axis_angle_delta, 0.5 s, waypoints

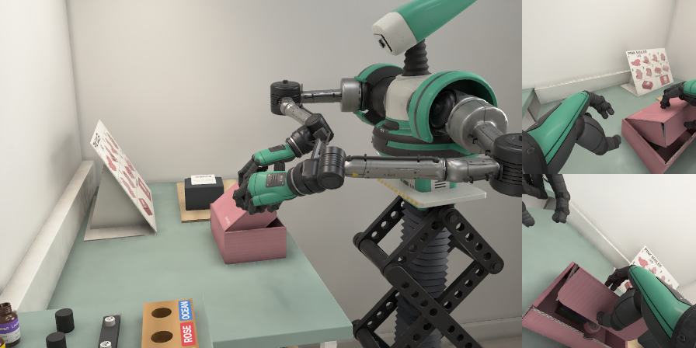R 471 63 1003, 31 -9 -95, 95 5 31, 49, tips 15 15 124, 24 79 126, 6 79 125, -10 42 60, -22 41 53. L 503 250 1031, 9 -65 -76, -96 15 -24, 40, tips 16 -19 124, 24 -74 125, 6 -74 125, -10 -40 66, -22 -39 60. Base. Camera 685 1295 1377, -17 -95 -25, -98 18 -1

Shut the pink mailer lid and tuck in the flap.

right position: -1.2 -0.1 -2.9; rotation: 0.07 -1.00 0.00 13.9; gripper: 3.4; thumb: 0.0 0.3 0.0; index: 0.0 -0.1 0.0; middle: 0.0 0.0 0.0; ring: 0.0 0.0 -0.1; little: 0.0 0.0 0.0
left position: 0.1 0.0 0.0; gripper: 4.0; thumb: 0.0 0.0 0.0; index: 0.0 0.0 0.0; middle: 0.0 0.0 0.0; ring: 0.0 0.0 0.0; little: 0.0 0.0 0.0
base: 0.0 0.0 0.0
